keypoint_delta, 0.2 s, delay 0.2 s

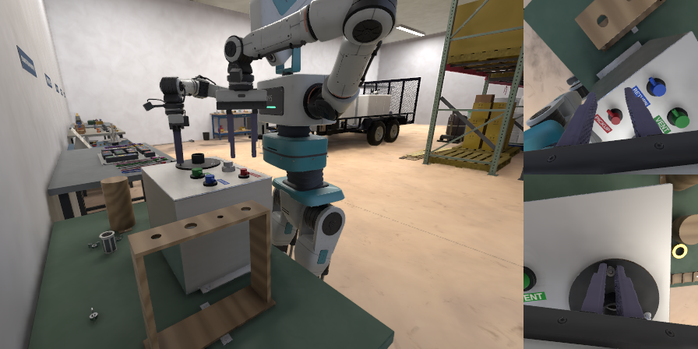R -310 198 888, 0 100 1, -36 -1 93, 15. L -53 133 667, 0 100 0, -99 0 -10, 47. Base. Camera 522, 0 28 96, 100 2 0

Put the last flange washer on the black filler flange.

R500510500499500504502500496 B500500500
